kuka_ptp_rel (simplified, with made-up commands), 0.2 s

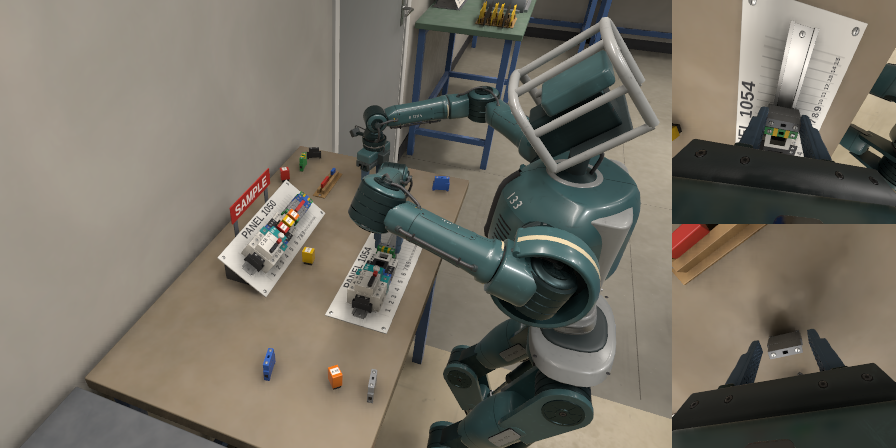R joints 91 52 -99 80 -89 83 -136, 529 -340 45, 0 -2 -100, -26 -96 2, 64. L joints 106 1 -113 93 -73 68 -5, 393 -57 52, -1 0 -100, -100 0 1, 43. Torso joints 395. Base. Camera 137 962 915, 29 -74 -61, -93 -37 1

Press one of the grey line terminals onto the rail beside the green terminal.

L: GRIP(32.3)
